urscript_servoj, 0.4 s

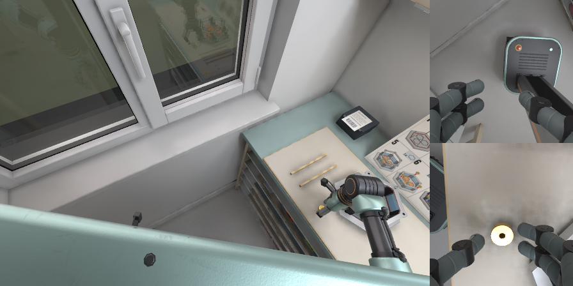R joints -9 23 93 23 -84 48, 365 -370 39, 0 0 -100, 69 -72 0, 36, tips 0 -27 145, 12 26 147, -12 26 147. L joints -55 1 136 1 -81 91, 131 240 107, 0 0 -100, 0 -100 0, 38, tips 0 28 146, 12 -27 147, -12 -27 147. Torso joints 930. Base. Camera 118 10 826, 51 8 -86, 15 -99 0
servoj([-0.1577, 0.4091, 1.6284, 0.4068, -1.4640, 0.8310]) # right
rq_move(181) # right
set_thumb([0.000, -0.027, 0.145]) # right
set_index([0.012, 0.026, 0.147]) # right
set_middle([-0.012, 0.026, 0.147]) # right
servoj([-0.9631, 0.0208, 2.3709, 0.0101, -1.4076, 1.5869]) # left
rq_move(177) # left
set_thumb([0.000, 0.028, 0.146]) # left
set_index([0.012, -0.027, 0.147]) # left
set_middle([-0.012, -0.027, 0.147]) # left
set_torso([0.930])
set_base([0.000, 0.000, 0.0000])

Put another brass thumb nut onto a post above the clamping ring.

servoj([-0.1489, 0.3921, 1.5879, 0.3932, -1.4367, 0.8220]) # right
rq_move(184) # right
set_thumb([0.000, -0.025, 0.145]) # right
set_index([0.012, 0.024, 0.147]) # right
set_middle([-0.012, 0.023, 0.147]) # right
set_base([0.000, 0.000, 0.0001])
